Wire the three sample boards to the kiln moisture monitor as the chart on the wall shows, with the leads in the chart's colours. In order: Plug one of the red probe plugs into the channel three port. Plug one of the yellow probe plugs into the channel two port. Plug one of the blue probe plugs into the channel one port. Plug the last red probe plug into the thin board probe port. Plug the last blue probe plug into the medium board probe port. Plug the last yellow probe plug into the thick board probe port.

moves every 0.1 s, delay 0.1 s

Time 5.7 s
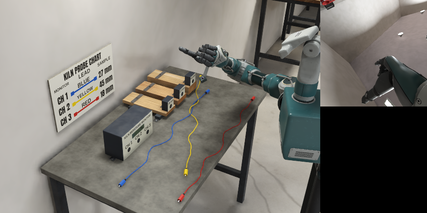C532 R524653569424450458547502412072t515488623i515606624m506544574r490540566l479539560e587718668

R512572425553490544500
R512575436552487544500e462487469
R510575449550485543500e466485469
R507573462549483542500e469482467
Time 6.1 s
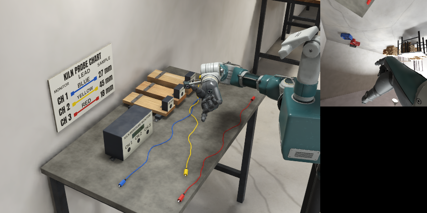C532 R530684535464463414524585453072t515488623i515606624m506544574r490540566l479539560e570714655

R504568474547483540500e473482468
R499562484545482537500e476481467
R495554492543483534500
R492544498541484531500e482480470
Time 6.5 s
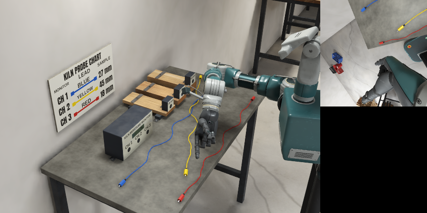C532 R533715523496517402469593518072t515488623i515606624m506544574r490540566l479539560e558707641

R491536503538485528500e485484470
R489527506535487525500e488485474
R489519508532489522500e490487475
R490513508528491519500e492489477
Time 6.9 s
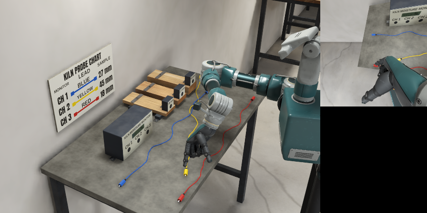C532 R528733525497567426429551548072t515488623i515606624m506544574r490540566l479539560e551699629

R491509507524493516500e494489481
R492506506520494513500e496490486
R494503504516496510500e496494488
R496501503511497507500e498495491
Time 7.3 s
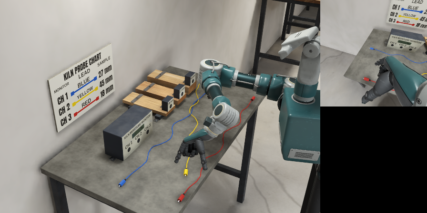C532 R523739529485587453415512551072t515488623i515606624m506544574r490540566l479539560e549694621

R498500501506498504500e499498495
hold
R501500499501500500500
hold
